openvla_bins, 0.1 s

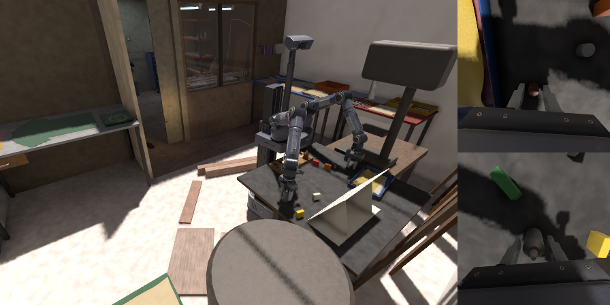R 341 255 1367, 0 86 51, 50 44 -75, 52. L 890 98 1675, 0 86 51, -65 -39 65, 36. Base. Camera 1759, 0 -86 -51

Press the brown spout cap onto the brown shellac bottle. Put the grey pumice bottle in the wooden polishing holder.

129 128 128 128 128 128 121 128 129 128 128 128 128 83 128 128 128
